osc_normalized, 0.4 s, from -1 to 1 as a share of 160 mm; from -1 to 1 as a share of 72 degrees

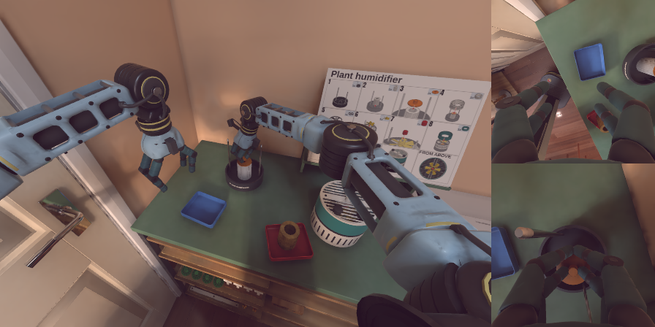R 678 -249 932, 23 12 -97, 47 -88 0, 0, tips 19 -6 130, 19 7 130, -19 14 131, -19 -14 131. L 522 -3 1071, 0 0 -100, 45 -89 0, 67, tips 18 41 131, 19 -42 131, -19 -41 131, -19 41 131. Base. Head -23 42. Camera 132 -34 1419, 68 -29 -67, -39 -92 0

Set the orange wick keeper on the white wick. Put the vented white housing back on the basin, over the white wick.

[-0.001, 0.002, 0.001, 0.000, 0.000, 0.000, 0.95, 0.000, -0.048, 0.001, 0.000, 0.050, 0.007, 0.000, 0.032, 0.001, 0.000, -0.029, 0.000, 0.000, 0.000, 0.000, 0.000, 0.000, 0.000, -0.20, 0.000, 0.000, 0.000, 0.000, 0.000, 0.000, 0.000, 0.000, 0.000, 0.000, 0.000, 0.000, 0.000, 0.000, 0.000, 0.000, 0.000]
